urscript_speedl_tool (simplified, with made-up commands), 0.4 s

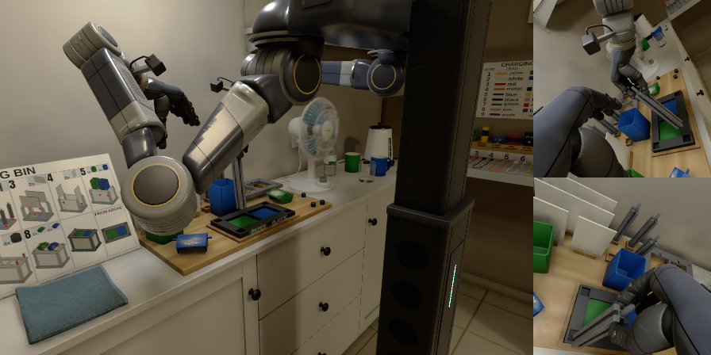R -88 184 900, 0 98 -20, -48 17 86, 20, tips 14 35 124, 22 65 127, 4 75 125, -12 76 122, -27 78 109. L -200 94 729, 14 95 28, -43 31 -84, 96, tips 15 12 123, 21 -106 124, 4 -106 125, -13 -107 122, -28 -104 102. Base. Camera 449, -1 27 96, 100 2 0

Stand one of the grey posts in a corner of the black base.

right: speedl(in_tool([-0.013, 0.022, 0.128, 0.00, 0.00, 0.00]), a=5)
right: rq_move(241)
right: set_thumb([0.000, 0.000, 0.000])
right: set_index([0.000, 0.000, 0.000])
right: set_middle([0.000, 0.000, 0.000])
right: set_ring([0.000, 0.000, 0.000])
right: set_little([0.000, 0.000, 0.000])
left: speedl(in_tool([0.001, 0.000, 0.000, 0.00, 0.00, 0.00]), a=5)
left: rq_move(0)
left: set_thumb([0.000, 0.000, 0.000])
left: set_index([0.000, 0.000, 0.000])
left: set_middle([0.000, 0.000, 0.000])
left: set_ring([0.000, 0.000, 0.000])
left: set_little([0.000, 0.000, 0.000])
set_base([0.000, 0.000, 0.000])
